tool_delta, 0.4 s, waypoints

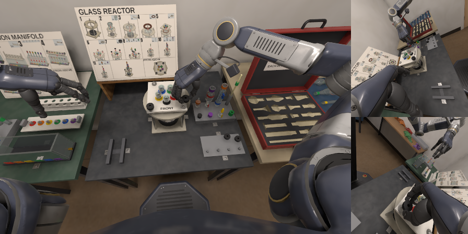R 39 399 340, 0 100 0, -95 0 -32, 22, tips 15 28 124, 24 65 125, 6 64 125, -10 42 56, -22 42 51. L -322 318 240, 0 100 0, -86 0 -51, 96, tips 15 11 123, 24 -105 124, 6 -105 125, -10 -40 66, -22 -39 59. Base. Camera 612, 0 84 54, 100 0 0

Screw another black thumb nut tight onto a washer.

R496503512500500497485t501513496i499492498m500494498r500500500l501500500 L500500500t500500500i500500501m500500500r500500499l500500500 B500500500
